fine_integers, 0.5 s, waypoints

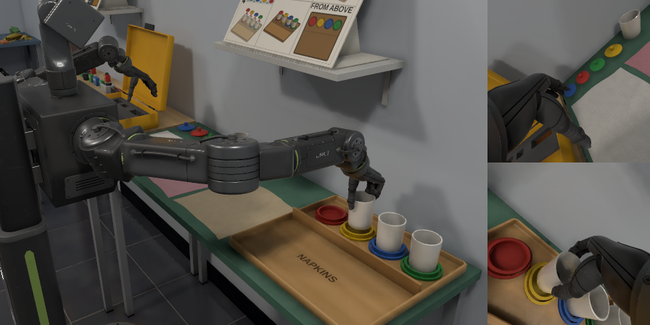R 586 -470 94, 0 0 -100, 100 0 0, 54, tips 13 6 105, 20 73 105, 5 73 105, -9 36 47, -18 35 42. L 415 404 182, 0 0 -100, -100 0 0, 81, tips 13 10 103, 18 -89 104, 3 -90 105, -11 -90 102, -24 -88 86. Base. Camera -225 -1116 645, 53 74 -41, 81 -58 0
58559,-46967,9416,-22198,-22223,-27,5424,1308,614,10477,1980,7276,10523,518,7320,10520,-855,3584,4726,-1834,3493,4248,41537,40350,18235,22206,-22207,-28,8060,1264,1036,10330,1773,-8905,10425,338,-8955,10524,-1054,-9010,10210,-2366,-8788,8574,0,0,0

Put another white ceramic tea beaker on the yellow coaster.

58482,-46833,8785,-22201,-22228,-20,3928,1356,2305,10370,1882,6459,10510,517,6501,10419,-865,3604,4724,-1789,3500,4321,41523,40355,18238,22205,-22204,-23,8060,1264,1036,10330,1773,-8905,10425,338,-8955,10524,-1054,-9010,10210,-2366,-8788,8574,1,-8,2
